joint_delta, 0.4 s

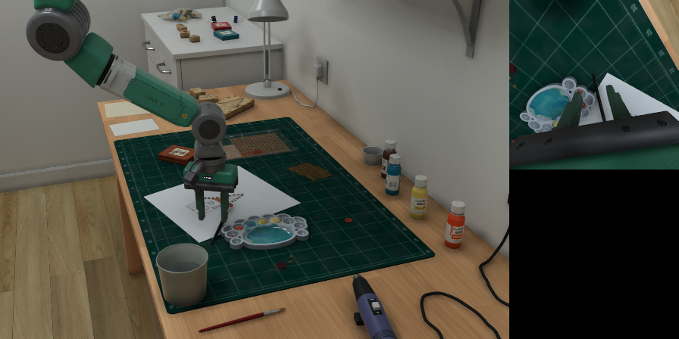R joints 49 -24 -32 77 -15 -57 -71, 207 56 73, 0 0 -100, -86 51 0, 42. Torso joints 519. Camera -75 -1116 775, 28 85 -44, 95 -32 -2

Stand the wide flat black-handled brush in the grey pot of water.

R503522490447504532515477
